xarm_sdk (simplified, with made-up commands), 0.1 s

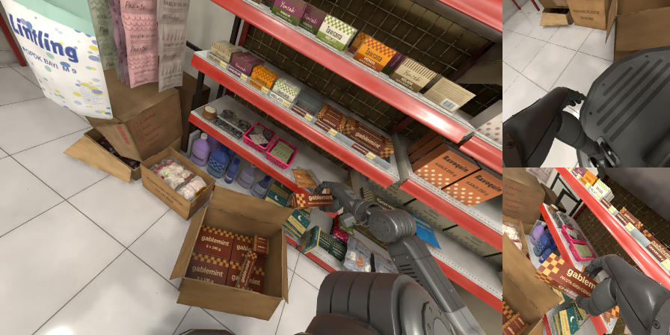R 236 -600 621, 20 -20 -96, 81 -52 28, 38, tips 15 22 124, 23 75 125, 6 75 125, -10 43 56, -22 42 51. L 170 131 305, -35 -13 -93, -91 28 31, 96, tips 15 12 123, 21 -106 124, 4 -106 125, -13 -107 122, -28 -104 102. Base. Head -48 29. Camera 285 -69 1049, 30 -65 -70, -66 -67 34
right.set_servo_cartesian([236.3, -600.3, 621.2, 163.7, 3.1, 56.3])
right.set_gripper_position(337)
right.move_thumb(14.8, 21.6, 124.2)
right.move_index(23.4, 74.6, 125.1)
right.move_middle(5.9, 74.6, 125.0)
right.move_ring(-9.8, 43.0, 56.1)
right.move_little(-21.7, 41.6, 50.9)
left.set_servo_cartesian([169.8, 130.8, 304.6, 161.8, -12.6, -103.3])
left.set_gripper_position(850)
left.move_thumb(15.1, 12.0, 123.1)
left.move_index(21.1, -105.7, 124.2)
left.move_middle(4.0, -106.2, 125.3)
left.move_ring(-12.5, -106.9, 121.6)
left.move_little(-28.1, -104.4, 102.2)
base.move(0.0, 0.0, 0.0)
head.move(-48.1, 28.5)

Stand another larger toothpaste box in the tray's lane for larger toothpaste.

right.set_servo_cartesian([225.8, -626.7, 685.6, 159.8, 0.7, 43.9])
right.set_gripper_position(203)
right.move_thumb(18.0, 58.7, 110.2)
right.move_index(21.6, 54.6, 120.1)
right.move_middle(5.3, 54.6, 118.1)
right.move_ring(-10.0, 42.6, 56.0)
right.move_little(-21.0, 40.8, 51.3)
left.set_servo_cartesian([169.9, 130.8, 304.6, 161.7, -12.6, -103.3])
base.move(0.1, 0.1, 0.0)
